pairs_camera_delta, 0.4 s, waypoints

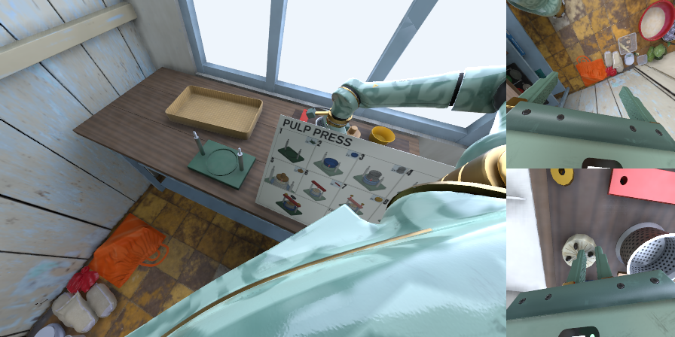R 268 -88 646, 0 54 84, 6 -84 53, 17. L -598 223 126, 0 53 85, -88 40 -25, 110. Base. Head -28 58. Camera 555, 0 -53 -85

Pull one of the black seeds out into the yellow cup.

R: position x=+0 y=+2 z=+2 rotation rx=+0.1 ry=+0.0 rz=+0.0 grip=-3 | L: position x=+0 y=+0 z=+0 | base forward=+0 left=+0 turn_left=+0.0 | head pan=+0.1 tilt=+0.0
